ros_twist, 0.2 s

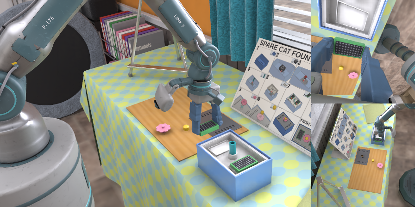R 529 -103 125, -14 2 -99, -99 4 14, 69. Camera 42 -838 726, 38 79 -49, 86 -49 -13

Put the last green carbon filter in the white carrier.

twist: {linear: {x: 0.013, y: -0.197, z: -0.018}, angular: {x: 0.00, y: 0.00, z: 0.00}}
gripper: {position: 0.065}
